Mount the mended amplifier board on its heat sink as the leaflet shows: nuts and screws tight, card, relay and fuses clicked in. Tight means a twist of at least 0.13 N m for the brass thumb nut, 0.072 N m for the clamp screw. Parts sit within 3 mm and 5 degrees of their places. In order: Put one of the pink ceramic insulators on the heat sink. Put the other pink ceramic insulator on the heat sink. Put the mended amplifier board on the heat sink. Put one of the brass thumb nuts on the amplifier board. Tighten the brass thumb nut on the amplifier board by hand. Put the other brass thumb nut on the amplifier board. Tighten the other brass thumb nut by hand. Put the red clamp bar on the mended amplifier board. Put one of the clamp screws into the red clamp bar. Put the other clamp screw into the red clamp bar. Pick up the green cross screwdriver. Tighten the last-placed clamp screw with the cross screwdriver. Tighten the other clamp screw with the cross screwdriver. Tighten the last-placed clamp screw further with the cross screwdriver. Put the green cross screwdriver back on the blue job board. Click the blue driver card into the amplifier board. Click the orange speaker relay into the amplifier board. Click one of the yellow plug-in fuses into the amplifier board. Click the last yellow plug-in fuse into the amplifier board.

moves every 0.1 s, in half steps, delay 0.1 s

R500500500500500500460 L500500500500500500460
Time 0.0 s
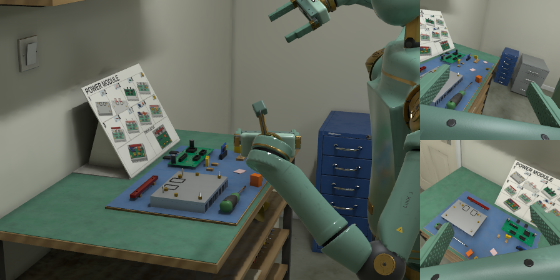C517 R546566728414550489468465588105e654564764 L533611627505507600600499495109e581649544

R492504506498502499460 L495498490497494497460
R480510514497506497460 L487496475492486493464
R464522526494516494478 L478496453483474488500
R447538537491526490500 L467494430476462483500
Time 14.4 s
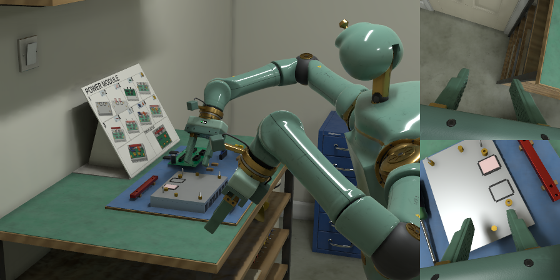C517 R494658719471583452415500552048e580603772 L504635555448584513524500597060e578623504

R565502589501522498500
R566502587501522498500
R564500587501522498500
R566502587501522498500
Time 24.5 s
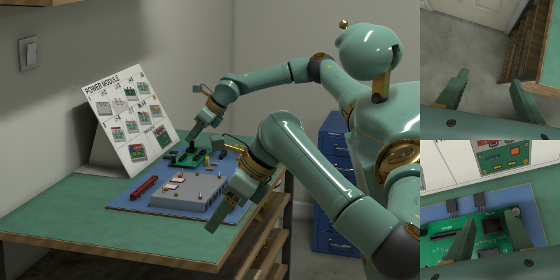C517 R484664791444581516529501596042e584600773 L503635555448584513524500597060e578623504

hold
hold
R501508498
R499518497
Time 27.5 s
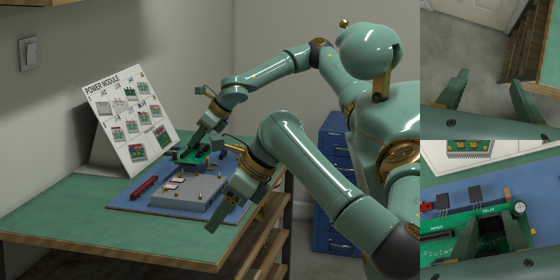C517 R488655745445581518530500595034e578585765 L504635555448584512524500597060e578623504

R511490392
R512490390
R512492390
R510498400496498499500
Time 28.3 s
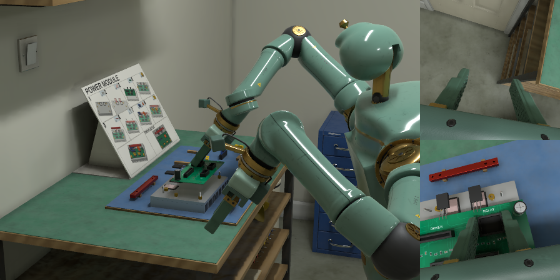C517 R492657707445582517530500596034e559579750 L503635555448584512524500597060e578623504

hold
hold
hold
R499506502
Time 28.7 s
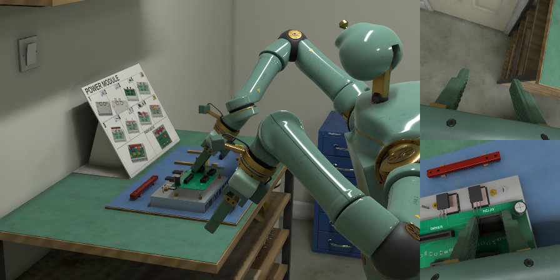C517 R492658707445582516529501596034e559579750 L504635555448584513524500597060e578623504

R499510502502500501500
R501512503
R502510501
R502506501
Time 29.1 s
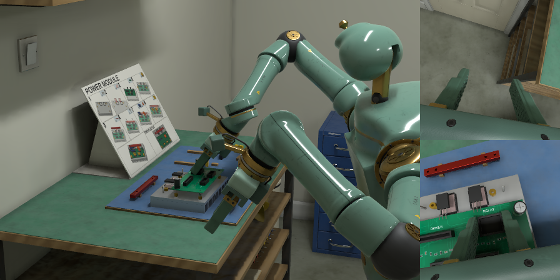C517 R492661707445582517529500596034e558580749 L504635555448584513524500597060e578623504

hold
hold
R500502500
R500506500
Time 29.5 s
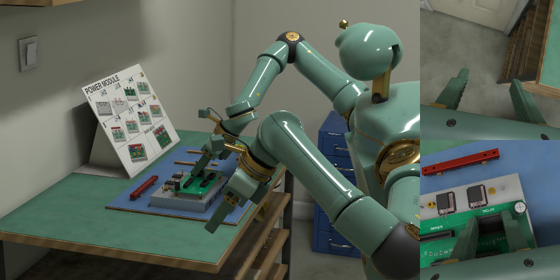C517 R492662707445582517529500596034e558581749 L504635555448584513524500597060e578623504

R500510500
R500508500
R502504501
R502502501
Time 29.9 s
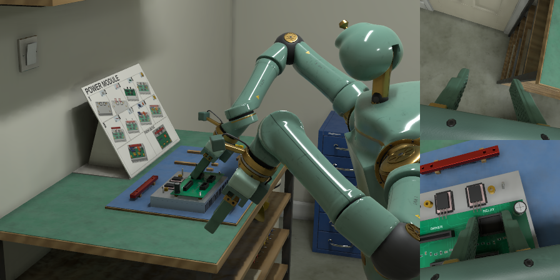C517 R492663707445582517529500596034e557581749 L504635555448584513524500597060e578623504

hold
hold
R500502500500500500510
R500502500500500500505
hold
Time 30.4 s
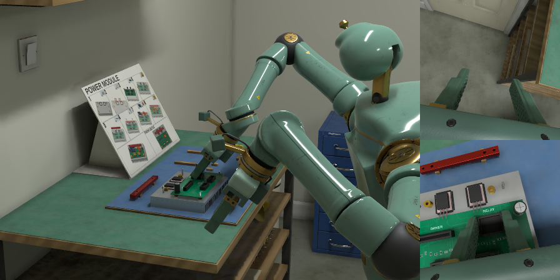C517 R492664707445581517529500596045e557582749 L504635555448584513524500597060e578623504

hold
R502490501
R502476501
R515472505500492494500
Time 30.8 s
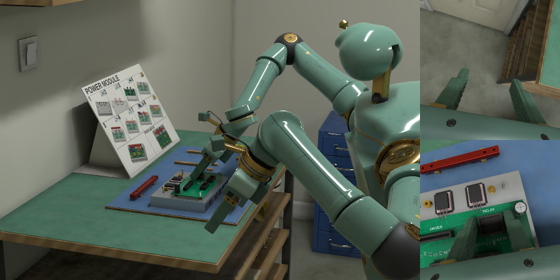C517 R491663707445581517529500596039e558581749 L503635555448584513524500597060e578623504

R539476517501480484500
R562488529504468474492
R578502537505458468500
R590514541506452464500
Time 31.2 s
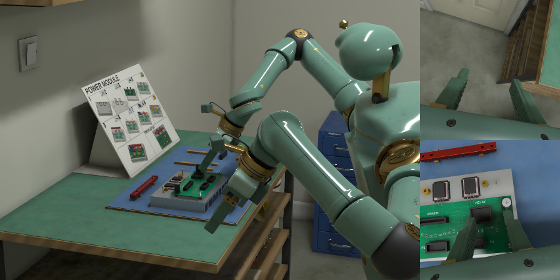C517 R503659713456590508508494600031e570579758 L504635555448584513524500597060e578623504

R592516541504450463500
R593516542505452461500
R595516543505452461500
R592514541506452462500
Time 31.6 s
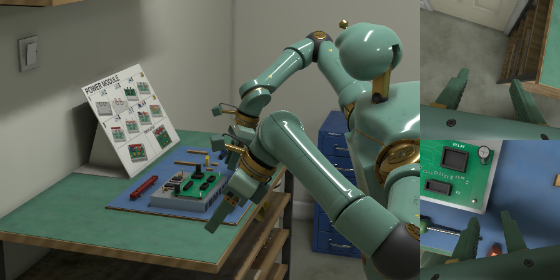C517 R520662720477597500475494597031e584584767 L504635555448584513524500597060e578623504

R587512542506454464500e540516518
R569516534505466472500
R540524520504480482500
R518522508503490491500
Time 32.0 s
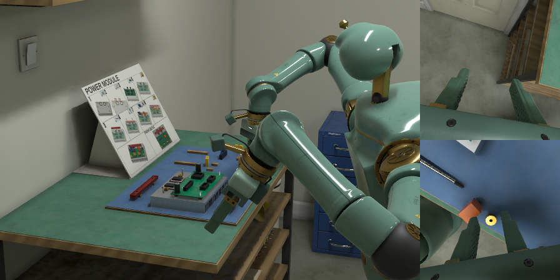C517 R536665727498600499448500585031e591587770 L504635555448584513524500597060e578623504

hold
hold
hold
R504510501
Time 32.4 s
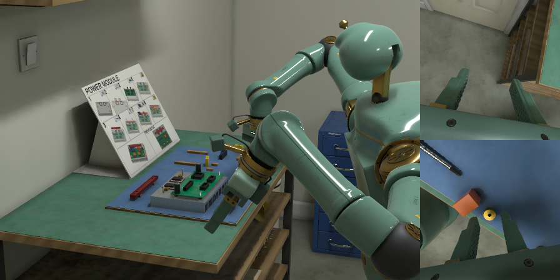C517 R537668728501600500445501584031e590587770 L504635555448584513524500597060e578623504

R504520501
R504524501
R504522501
R502520501
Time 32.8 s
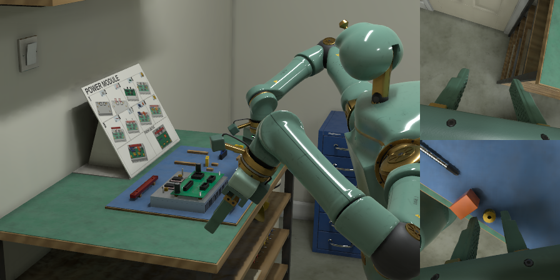C517 R538672728501600500445501584031e589589770 L504635555448584513524500597060e578623504

R500518500
R500510500
hold
hold
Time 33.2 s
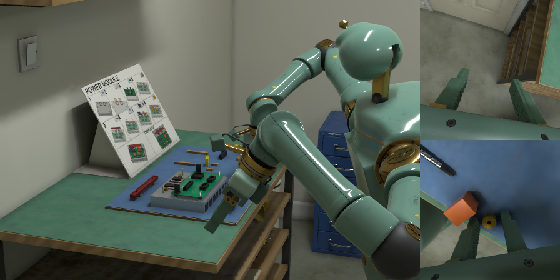C517 R537675728501600500445501584031e588590770 L504635555448584513524500597060e578623504

R500500500500500500478
hold
hold
hold
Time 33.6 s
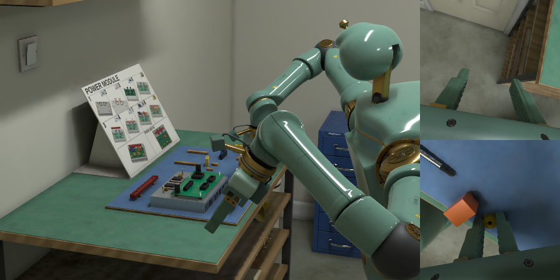C517 R537675728501600500445501584018e588590770 L504635555448584513524500597060e578623504

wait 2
R501482498
R501464498500496500500
R495446496500486500500
R486440491500474500500
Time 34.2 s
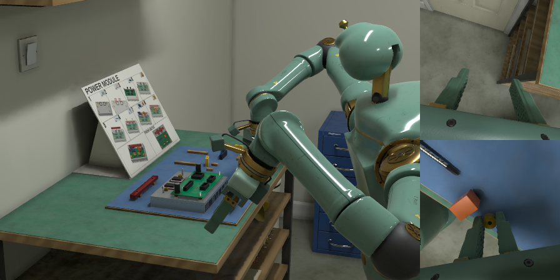C517 R536666727500600500440501580018e590587769 L504635555448584513524500597060e578623504

R475454485501456498500
R466474482501440498500
R463486479498434499500
R463488479497434501500
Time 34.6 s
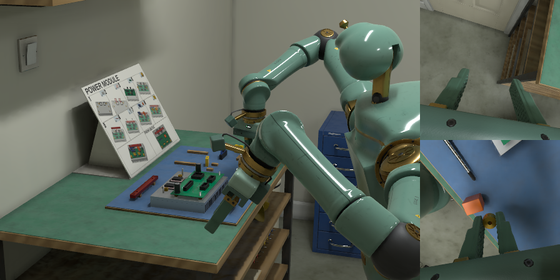C517 R529661724502600500412502547018e583580764 L503635555448584512524500597060e578623504

R465488480499434502500
R465486480499432502500
R463486479499432502500
R463486479497434501500
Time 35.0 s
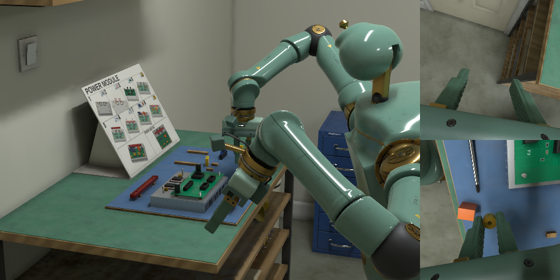C517 R522659720501600500400501506018e576576759 L504635555448584512524500597060e578623504

R463486479498434499500
R464486482500432500500
R464488482499434502500e470500482
R465488480499434502500e470504483
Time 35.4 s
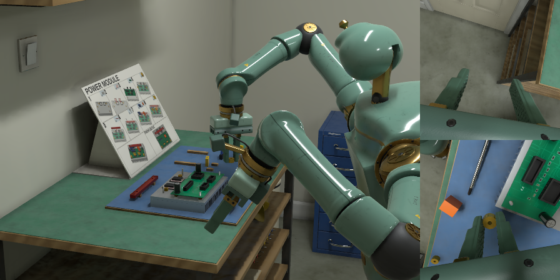C517 R514656716501600500409501458018e569575754 L504635555448584512524500597060e578623504

R467496480500438500500
R470504483500444500500
R482520490499466502500
R495530496499486502500
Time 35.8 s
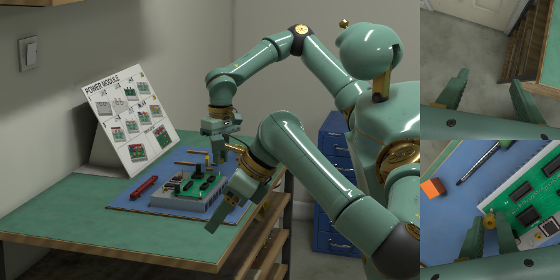C517 R508657712501600500432501427018e563576751 L503635555448584513524500597060e578623504

R500522500
hold
R502498501500500500500
R502498501
hold
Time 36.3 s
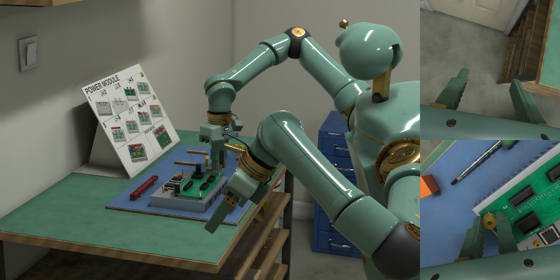C517 R508660712501600500433501426018e562577751 L504635555448584513524500597060e578623504

R502504501
R504510501
R503512503
R501510503
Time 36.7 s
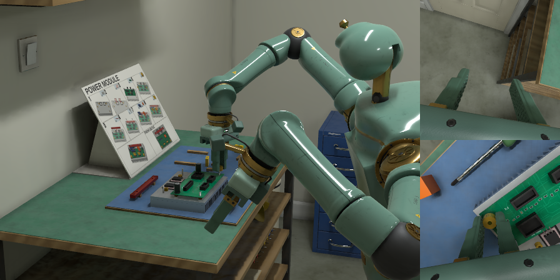C517 R508662713501600500433501426018e562578751 L504635555448584513524500597060e578623504

R502506501
hold
hold
hold
R500500500500468500500
